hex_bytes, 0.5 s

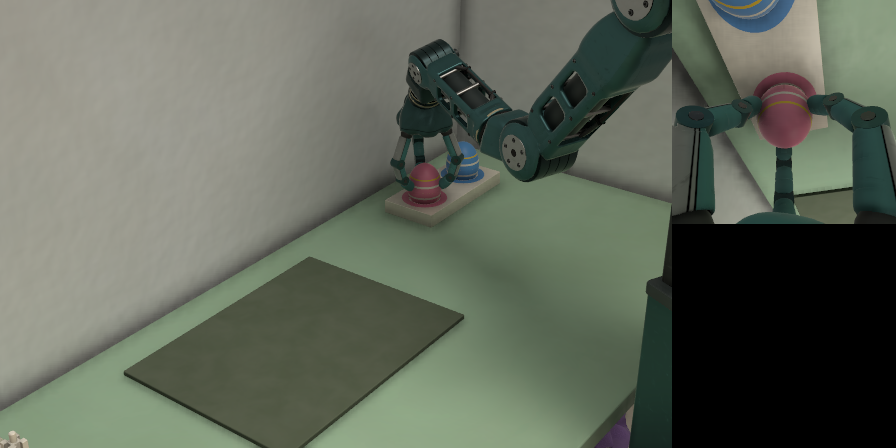R 131 806 1704, 0 100 0, 11 0 -99, 50, tips 0 -33 152, 30 17 152, -28 16 152. Base. Camera 869, -1 46 89, 100 3 0

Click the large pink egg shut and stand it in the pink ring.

7FE7FD8098008008009D38007658238B686C834740871838800800800
